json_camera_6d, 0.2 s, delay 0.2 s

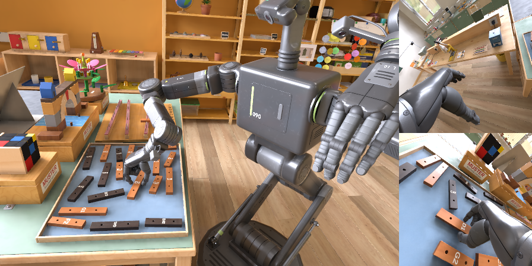R -219 171 904, -7 89 44, -99 -10 5, 17, tips 15 24 124, 16 69 125, 6 44 74, -10 40 66, -21 39 59. L 213 31 387, -7 89 44, 76 -24 60, 96, tips 15 12 123, 21 -106 124, 4 -106 125, -13 -107 122, -28 -104 102. Base. Camera 586, 7 -90 -44
{"right": {"position": [-0.219, 0.171, 0.904], "rotation": [-0.085, 0.439, -0.895, -0.994, -0.096, 0.047], "gripper": 0.017, "thumb": [0.015, 0.024, 0.124], "index": [0.016, 0.069, 0.125], "middle": [0.006, 0.044, 0.074], "ring": [-0.010, 0.040, 0.066], "little": [-0.021, 0.039, 0.059]}, "left": {"position": [0.213, 0.031, 0.387], "rotation": [-0.647, -0.375, 0.664, 0.760, -0.242, 0.604], "gripper": 0.096, "thumb": [0.015, 0.012, 0.123], "index": [0.021, -0.106, 0.124], "middle": [0.004, -0.106, 0.125], "ring": [-0.013, -0.107, 0.122], "little": [-0.028, -0.104, 0.102]}, "base": [0.000, 0.000, 0.000]}

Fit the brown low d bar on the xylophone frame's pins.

{"right": {"position": [-0.219, 0.171, 0.904], "rotation": [-0.085, 0.438, -0.895, -0.994, -0.096, 0.047], "gripper": 0.009, "thumb": [0.015, 0.028, 0.124], "index": [0.016, 0.062, 0.125], "middle": [0.006, 0.043, 0.074], "ring": [-0.010, 0.040, 0.066], "little": [-0.021, 0.039, 0.059]}, "left": {"position": [0.214, 0.031, 0.387], "rotation": [-0.647, -0.374, 0.664, 0.760, -0.241, 0.604], "gripper": 0.096, "thumb": [0.015, 0.012, 0.123], "index": [0.021, -0.106, 0.124], "middle": [0.004, -0.106, 0.125], "ring": [-0.013, -0.107, 0.122], "little": [-0.028, -0.104, 0.102]}, "base": [0.000, 0.000, 0.000]}
